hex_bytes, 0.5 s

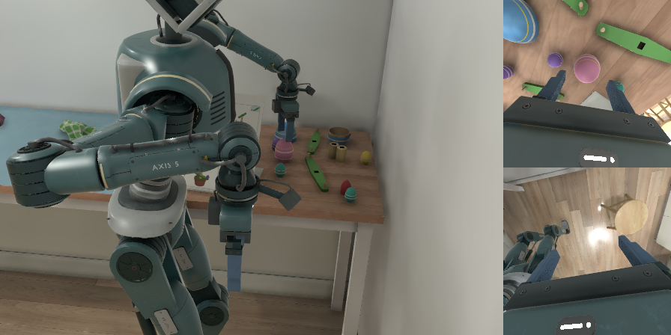R -6 600 806, 0 100 -1, -3 -1 -100, 110. L 135 807 1776, 0 100 -1, 25 -1 -97, 76. Base. Camera 1708, 2 47 88, 100 -3 0

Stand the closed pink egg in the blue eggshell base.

8008008008008008000008067FF9AB8008008004F0800800800
